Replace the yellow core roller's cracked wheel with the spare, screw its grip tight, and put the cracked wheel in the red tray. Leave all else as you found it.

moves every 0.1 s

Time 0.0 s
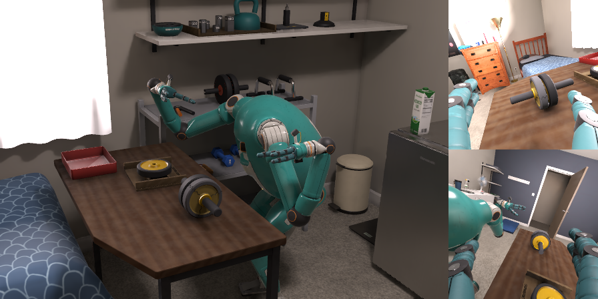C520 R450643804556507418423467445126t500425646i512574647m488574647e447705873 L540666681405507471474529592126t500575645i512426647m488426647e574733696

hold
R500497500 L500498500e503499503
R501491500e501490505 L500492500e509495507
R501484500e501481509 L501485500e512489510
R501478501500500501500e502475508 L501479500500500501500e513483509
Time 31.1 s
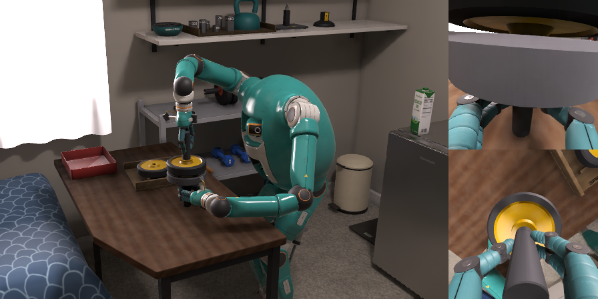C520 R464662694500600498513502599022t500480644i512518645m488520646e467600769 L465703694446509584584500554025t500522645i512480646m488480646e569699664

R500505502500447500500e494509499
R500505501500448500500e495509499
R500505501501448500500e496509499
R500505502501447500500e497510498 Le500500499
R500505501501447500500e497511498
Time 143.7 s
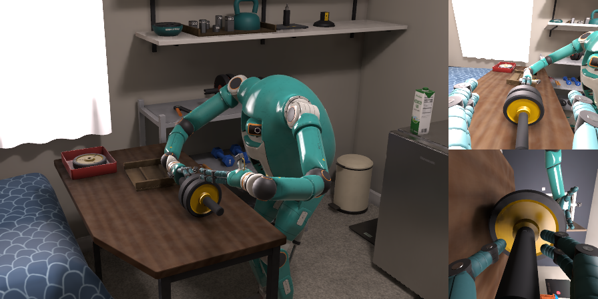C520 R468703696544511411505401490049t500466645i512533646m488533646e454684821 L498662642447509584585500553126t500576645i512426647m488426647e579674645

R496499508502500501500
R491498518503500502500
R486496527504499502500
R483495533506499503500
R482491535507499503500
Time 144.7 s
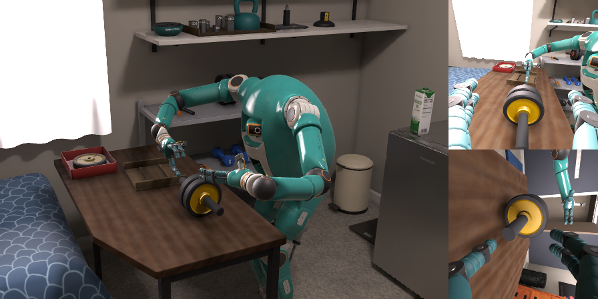C520 R455688722543534416516406470082t500450645i512549647m488549647e443654844 L498662642447509584585500553126t500576645i512426647m488426647e579674645

R494461511507500504500m500504500e496460508
R496472508505499502500e498474505
R498485504503499501500e499486502 L500500500
hold
hold
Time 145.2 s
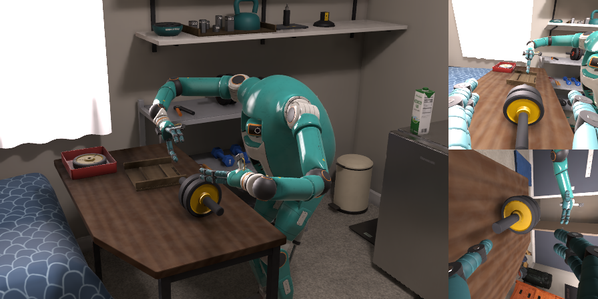C520 R453675726541543420520410462090t500446645i512553647m488553647e442640846 L498662642447509584585500553126t500576645i512426647m488426647e580674645

hold
hold
hold
hold
hold
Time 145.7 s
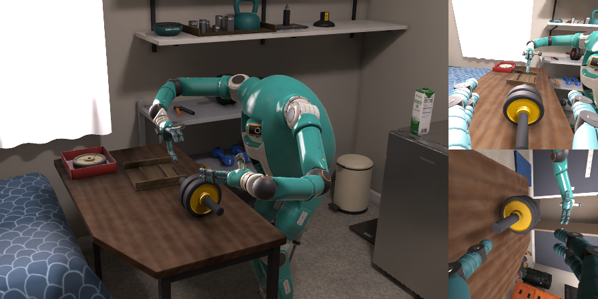C520 R453675726541543420520410462090t500446645i512553647m488553647e442641846 L498662642447509584585500553126t500576645i512426647m488426647e580674645

hold
hold
hold
hold
hold
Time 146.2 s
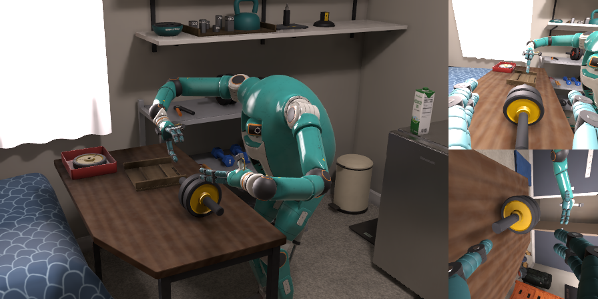C520 R453675726541543420520410462090t500446645i512553647m488553647e442641846 L498662642447509584585500553126t500576645i512426647m488426647e580674645

done
